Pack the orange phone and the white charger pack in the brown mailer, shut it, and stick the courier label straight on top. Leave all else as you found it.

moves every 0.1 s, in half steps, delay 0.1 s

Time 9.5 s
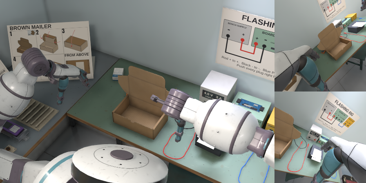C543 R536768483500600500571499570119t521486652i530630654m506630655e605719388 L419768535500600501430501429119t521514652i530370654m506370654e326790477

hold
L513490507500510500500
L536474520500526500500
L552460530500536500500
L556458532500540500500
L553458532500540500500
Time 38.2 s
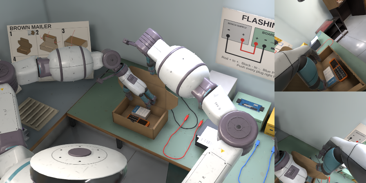C543 R504753555493599508553497585020t521538653i530578654m506578654e560722435 L486796553520597516420507559081t522493653i530391654m506392655e353737521

R482544509515500490500 L418442545490528475500
R498548497518500491500 L419448549490530475500
R502544493517500492500 L424448553490530475500
R500530497511500494500 L432450562489530476500
L442452572489530476500
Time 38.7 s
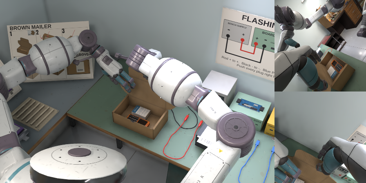C543 R502764556501598521553482583020t521538653i530578654m506578654e562727434 L466781565543590500441529576081t522493653i530391654m506392655e345744519

R498502501 L459458586490530475500
L476462588491526476500
L492478560494518487500
L500492523
hold
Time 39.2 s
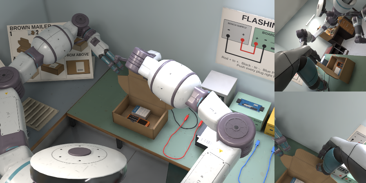C543 R502764556501598520553482583020t521538653i530578654m506578654e562727434 L461773580556581484462542583081t522493653i530391654m506392655e360746525

hold
hold
hold
R502504503 L502504503
L501504504
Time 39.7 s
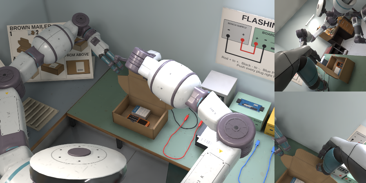C543 R502764556501598521553482583020t521538653i530578654m506578654e562727434 L461773580555582485462541583081t522493653i530391654m506392655e360745525

hold
R500500500
L500500500
hold
Rt500504500i500498500m500497500
Rt500505500i500496500m500495500
Rt500505500m500495500
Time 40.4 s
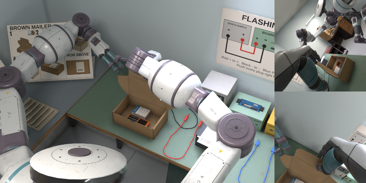C543 R502764556501598521553482583015t521541653i530577654m506576654e562727434 L461773581555582485462541583081t522493653i530391654m506392655e360746525

Rt500505500i500496500m500495500
Rt500504500i500496500m500495500
Rt500504500i500496500m500495500
Rt500505500i500496500m500495500
Rt500505500i500496500m500495500
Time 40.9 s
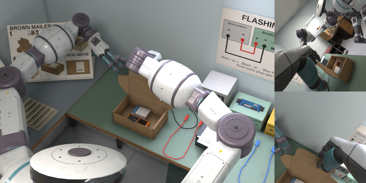C543 R502764556501598521553482583002t522546654i530570654m506568655e562727434 L461773581555582485462541583081t522493653i530391654m506392655e360746525

Rt500500499i500496500m500499500
Rt500499499i500495500
Rt500505499i500499500m500497499
Rt501511497i500498498m500496498
Rt501515496i500496497m500495498
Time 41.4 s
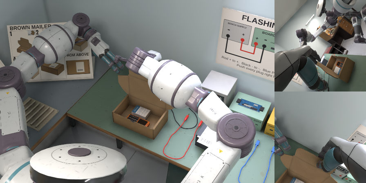C543 R502764556501598521553482583000t522547653i530568655m506567655e562727434 L461773581555582485462541583081t522493653i530391654m506392655e360746525

Rt501514496i500494498
R498500497508500497500i500494498e503494495
R494502489520500489500t501512496m501494497e508488488 Le497508500
R489504483529500482500i500493497
R489506480532500479500
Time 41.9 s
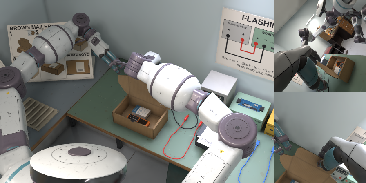C543 R501765555508595532551469580000t522549653i530568654m506567655e564726432 L461773581555582485461541583081t522493653i530391654m506392655e360747525

R489508483533500481500
R489510483533500481500e508504494
R489512483533500481500e502502499
R489514483532500479500 L500500500
R490516485532502479500
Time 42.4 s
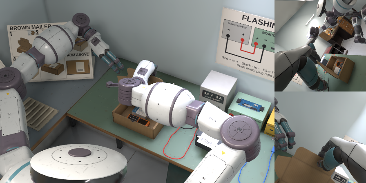C543 R499765552523578558542438567000t522550653i530570655m506568655e566727431 L461773580555582485462541583081t522493653i530391654m506392655e360747525

R490520485532502479500
R490524487534500478500e492522516
R490528487534500478500t501510497i499490496e488522520
R491532489532500479500e485522522
R494538492532502479500e481530528 Le500504500
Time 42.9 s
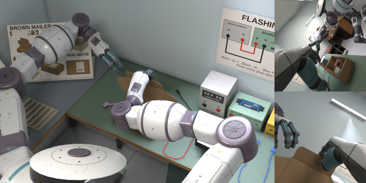C543 R496768548536552577528415545000t522551652i530571655m506569656e563731435 L461773580555582485462541583081t522493653i530391654m506392655e360747525

R496540495532502479500t501508498i499490497m500491496e486546527
R498542497532500479500e492568525
R498544497532500479500t501509497m500492497e495580522 Le502492499
R498540497533502481500e495582519
R498530497527502486500e496566514
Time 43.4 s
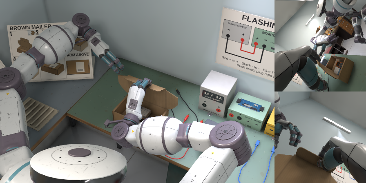C543 R495774545543518589510402515000t521551653i529569655m505569656e561746440 L461773580555582485462541583081t522493653i530391654m506392655e360746525

hold
R502508503
R502506503
Rt501511496i500493498m501493497
R502508503497500500500t501507498i500496499m500496498 L506502498t500497500i500503500m500503500
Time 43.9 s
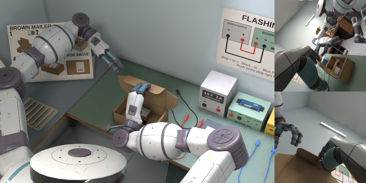C543 R494775545543514589508401511000t521551653i529569655m506569656e561751441 L461773580555582485462541583081t522493653i530391654m506392655e360746525

R501514502492500503500t500501500i500499500m500499500e506520495 L518504491t500494500i500505500m500505500
R498520501486500508500t500499500i500500499m499500500e513538490 L528506483i500505500m500505500
R499526498477500513500t500499500i500500499m500500499e519544485 L533506481t500497500i500502500m500501500
R500526500472500517500i500500499m500500499e519528485 L533508481t500491500i500506500m500503500
R501526502468500521500t500499500i500501500e513516487 L532508482t500499500i500501500m500501500
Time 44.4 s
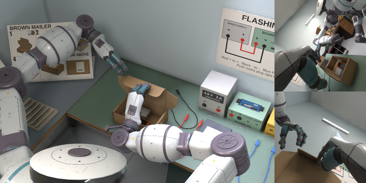C543 R494779545542529586516404524006t521548653i529572655m505575657e564757439 L467774576555582485461541583069t522486653i530397655m506396655e361746525

R501522502465500520500t500497500i500502500m501499499e513506487 L529510482
R502522503463500521500t501493499i500506499m501500497e513502487 L524518486
R504520505463500521500t501489498i500510499m502502497e510500490 L518528491
R501510504463500524500t501486498i500512499m501501496e510494490 L510530497
R501498502462496520500t500486499i500511500m501503495e516486485 L504528499
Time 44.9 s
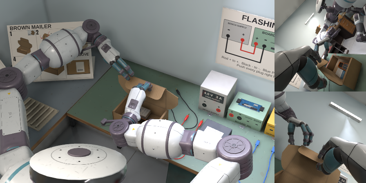C543 R494784544534559573532420550029t522535652i529583654m506586656e567757436 L473779573555582485461541583068t522486653i530398654m506397655e361748525

R503482498463492511500t500489501i500510501m501505496 L502514499
R506474498464486506500t500491501i500510501m501509497
R507470499463484504500t500491501i500510500m500512499e520450474 L500500500m500501500
R507470499464484503500t500491500i500510500m499511501e518450475 Li500501500
R507470499464482503500t500492500i500508500m499507503e517448473
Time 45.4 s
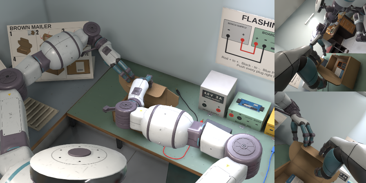C543 R494779543524581553530442576060t521519653i529599655m507600652e571746430 L473780572556582485462541583069t521486653i530397654m506397655e361749525

R510474500467480503500i500504500
R514472499470476501500i500501500
R517478499474472500500i500499500m500499500
R521478501483466498500 Lm501502500
R524484501490464497500e532492457 Li500502500
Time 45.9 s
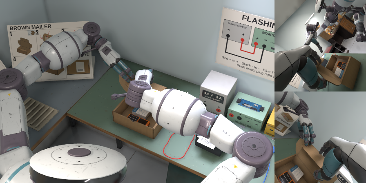C543 R497773542514592535510463592068t521514653i530602655m506602654e576738423 L473780573556582485462542583069t522486653i530397654m506397655e361749525

R528490500496462498500e534496453
R530496499500462497500
R531498501505462496500
R531502501508462497500
R531502504510462497500 Li501502500
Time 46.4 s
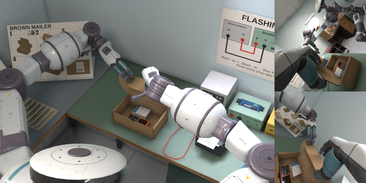C543 R504771541505592540474462589068t521514653i529602655m506602654e584740411 L473780572556582485462542583069t522486653i530397654m506397655e361749525

R530502502509462498500
R530502502509462498500e520502464
R530502502508462497500e516500469 Lm500502499
R530502502509462495500e514512476
R531504504508462497500e512528486 Li499503500
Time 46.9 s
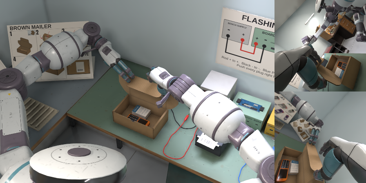C543 R510771542495589546447458574068t521514653i529602655m506602654e589742402 L473780572556582485462542583068t522486653i531398654m506397654e361749525

R531502506509464498500e509544493 Li499503501m499502500
R527504504508462497500
R525504503508462497500
R524506504508462497500 Li500502500
R522506505508462497500
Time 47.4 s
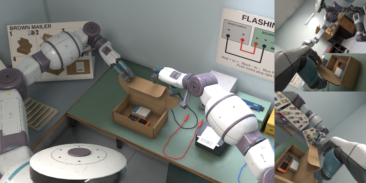C543 R517770542481585549423456546068t521514653i529602655m506602654e590758403 L473780572556582485462541583067t521486653i530398655m505399654e361748525

R519506505508462497500e484554528
R517508502506462495500
R514510502506462495500 Lm501500501
R512512503506462495500 Li500501499
R511518504506464495500
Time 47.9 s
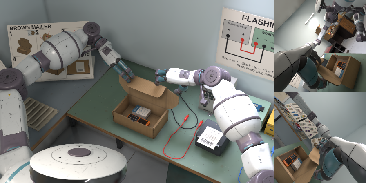C543 R520771542469583547412456518068t521514653i529602655m506602654e585769412 L473780572556582485462541583068t522486653i530398655m506398655e361749525

R509526505506466495500e473516540
R508538504505472496500e478516530
R504546502502484496500e487518516
R501544502 Li501501500
hold
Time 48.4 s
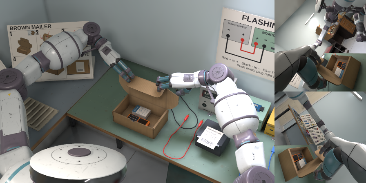C543 R521779543462581544409458499068t521514653i529602655m506602654e581774417 L473780573556582485462542583068t522486653i530398654m506398655e361749525

R500508500
Li500499500
hold
R497504500499506498500 L502504499501494502500m500500499
R492504499500520497500i501500500 L502502493501480502500
R485502497500532497500m500500501 L502502486503466500500
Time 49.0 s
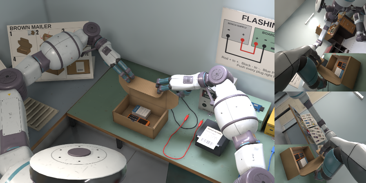C543 R521780543464582544409459502068t521514653i529602655m506602654e582775415 L473780572556582487459541582068t521486653i530398654m506398654e358748524

R482500494500538497500e534482450 L502500480504462499500m499500500
R481502495500540497500e533470451 L505500481504460499500
R480502498500540497500e528460458 L508502481501460502500
R476502499497538502500i499500500e521454468 L509502480497462502500m500501501
R470502501492534509500t501503500e513452482 L514500476488466504500t501497500
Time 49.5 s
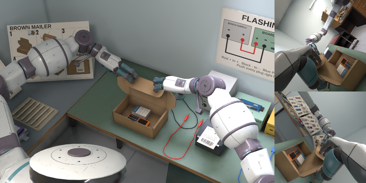C543 R518780542482582554414461532070t520512653i530602655m506603655e590767404 L474780569556583507434539564071t520489653i530398654m505398654e340747517

R470500504487530516500m499499500 L517500476480470503500
R477500506486524524500t502504500 L518500483473474501500t502495500
R483498508485520530500t502505501 L515498490468480498500t502495501m500499501
R489498509488516533500t503505501 L513498494465482495500t502495501
R493498508489516534500m501500500 L513498497464484493500t502495501
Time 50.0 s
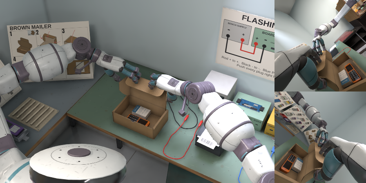C543 R512779543478585548432451555069t520512653i529602655m505602654e590762403 L477779564554584501422549538070t521488653i530398654m506398655e336747515

R495498507490516536500t503504500e504518489 L510498497464486493500e497526502
R498498507494512531500m501500500e502518493 L507498499469488494500i499500500e500530500
R497500505498506517500 L503500500483492495500t502496500
Rt502504500i501500500
Lt502496499m500500499
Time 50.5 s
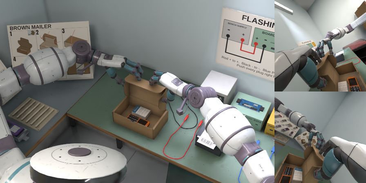C543 R510778544463580547450440563068t522514654i529602655m506602654e591766402 L479778564558581487421559517068t521486654i530397654m506398655e336752515

hold
Rt501503499i500499500 L502500499i500501501
R493502498496492501500 L504502492497508502500
R484508492488478502500 L502508480493522508500t501497500
R479514486491470505500 L499514473492530506500
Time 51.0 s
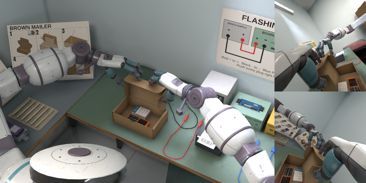C543 R509778544461581544448441562068t522514653i530602655m506602654e590769404 L479778562557581484422559520067t522485653i529398655m506398654e338751516

R480518478502468509500t500504500 L492518471493532498500t501498500i501500500e524526514
R479522471510470510500m499500500 L484522470496530488500i501500500e512550508
R481526469513470507500 L481526469498530484500m500501501e511564507
R484526470514470504500t499503500m499499500 L478528472502530486500t500498500e512558506
R485528471514470502500m500498500 L479528473504530489500m501502501e515546506
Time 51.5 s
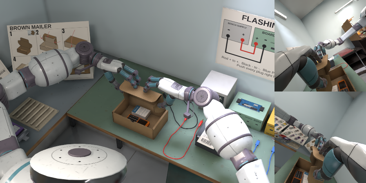C543 R504782536446576536437435544068t523515653i530602655m505604654e585788405 L475782554556576468434565538068t523486653i530398655m505396654e341762518

R485528471510470497500 L482530474507530492500t499498500e515526506
R486530473508472491500t498502501 L482530474510530497500m501504500e516508508
R487530474505474481500 L481530477518526503500e515486509
R489528473503478472500m501497501 L483530478526522510500t498498500e505478503
R489528473501482466500t498502500i500501500 L481528479530518515500m500505499e497476500
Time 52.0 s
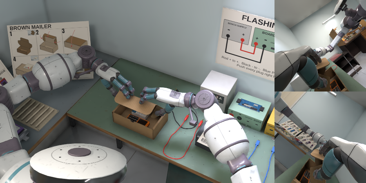C543 R500789529445578529424438522068t522514654i530602655m505604654e583791408 L470789547551578463447562559069t523486653i530398655m506396655e343764519

R490528475501486463500 L481530479534514517500
R491528476503492462500m500496499e512442503 L483528482537508517500t498498500
R493528478504496461500t499502499m500495499 L485528484537504514500e473466486
R495520484504500469500t500499499 L487520487529502510500t499499500e477472487
R499512493500500484500t501498500m500499500 L491512495t501501500m499503500e491484495
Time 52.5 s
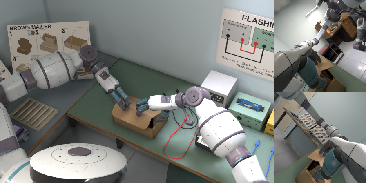C543 R499797522471591528407466514065t521516653i530602655m506601655e586779408 L465797543538591486447534578066t520485653i530398655m506399654e339757517

Rt501498500 Lm499500500
Lm500499500
Rm499500500
R500500500m499501500 Lm500499500
R501494502 L500494500501496502500m500498500
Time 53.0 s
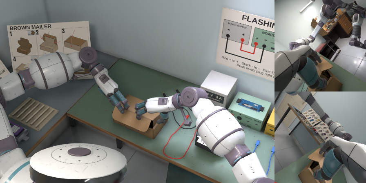C543 R499798522474592528406469514067t521514653i530602655m506601655e586778408 L464798543537592489447531579067t521486653i530398655m506399654e338756516

R508464507 L501470502500484503500
R517432512 L501444502499472506500
R522412518e497452518 L500428503499464506500
R522416528496504498500 L500426503499462506500
R515446560488512497500 L506436501499462506500
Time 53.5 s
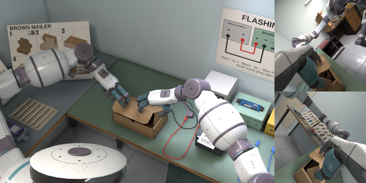C543 R503784525474592528406469515068t521514653i530602655m505602655e585769412 L464786544534594496430529566068t521486653i530398655m506398654e333751513

R505480590478520497500 L512450498498464507500
R502502608472526497500e442450585 L520472497498464507500
R500506610472528494500e435448582 L528486493499462506500
R502510608474528493500e425454585 L531494488499462506500
R503516603475528494500e420462582 L534494485499462506500
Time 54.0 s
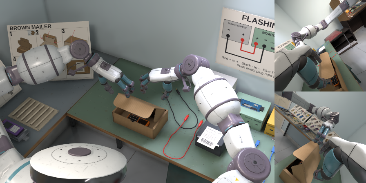C543 R505780548480597512410477538068t521514653i530602655m505602655e570758433 L469777543528596505411524538068t521486653i530398655m506398654e330746511

R504542589479524496500 L536500487499464506500
R505570570486516496500 L537498489499464506500
R508594545493510495500 L537498489499464506500
R509600524e486544511 L538498487499462506500
R509606511502502499500e496550501 L537498486501462507500e525476508
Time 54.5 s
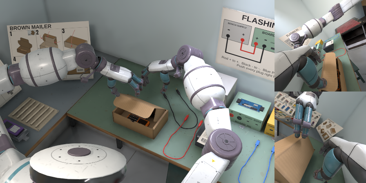C543 R506795565483599499417486554068t521514653i530602655m505602655e556761445 L477776541519598510402519507068t521486653i530398655m506398654e333740512

R506598508e496548501 L537498486501462507500
R502564506 L537500489501464507500
R500524503 L533498489499466506500
L521498491501478504500
hold
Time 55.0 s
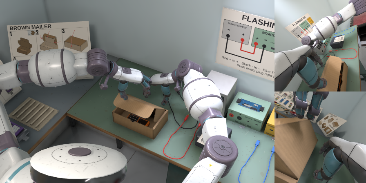C543 R508811567483599500417486554068t521514653i530602655m505602655e555768446 L486776538510599514404513475068t521486653i530398655m506398654e342733515

R500500500 L500502500
hold
hold
Rt500497501i499504501m501495498
Rt500489501i496512501m501478487
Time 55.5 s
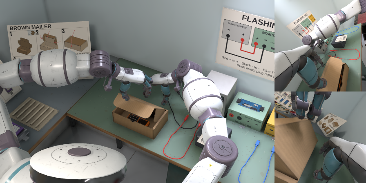C543 R508811567483599500417486554068t521514653i530603655m505602654e555768445 L486776537509599515404512474068t521486653i530398655m506398654e342733515

Rt500480500i494519500m502461466
Rt500478498i493518498m502461450
Rt500483498i495512498m504479457
Ri497508498m502494477
Rm500497491
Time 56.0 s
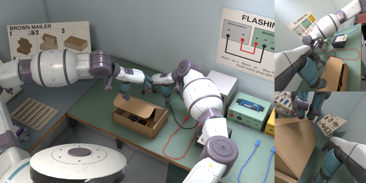C543 R508811567483599500417486554082t521488652i522627654m509556600e555768445 L486776537509599515404512474068t521486653i530398655m506398654e342733515

Rm500498495
L500502500
R494506492 L499518498503498498500
R488510482 L493540495508500494500
R484516477 L493548491509500493500
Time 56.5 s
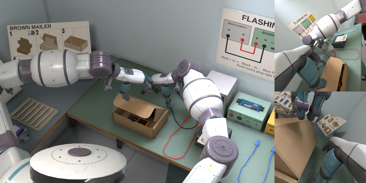C543 R507812566483599500417486554084t521486652i521628653m509554593e557769444 L486778537510598516405514473068t521486653i530398655m506398654e340735515

R484514474 L491540489509500493500
R484512477 L494532489511500494500
R488508479 L494530489512500493500
R493504488 L495528494518500488500t500501500
R496502495 L498526497526500484500e473540491
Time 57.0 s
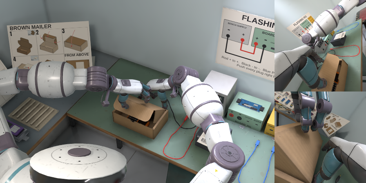C543 R503815560484599500417486554084t521486652i521628653m509554593e561771440 L485787535516595526406523475068t521486653i530398655m506398654e335740513

L500526500529500482500
L502528506528500483500
L504528505518502488500
L502528503506502495500t500498500
Rt501500500i501503499 L501526502498500501500
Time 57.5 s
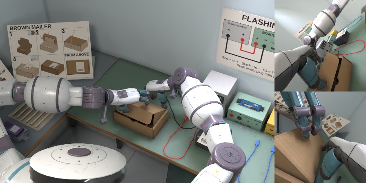C543 R503815560483599500417486554084t521486652i521627653m509554593e561771440 L485793536527585544410539482070t522488653i530398655m506398654e331748512

L501526502492500503500
Ri501504499 L501526502489500506500
L501526504486500508500t499497500
L501522507477500513500i500500499
L502516509469500519500i500501499
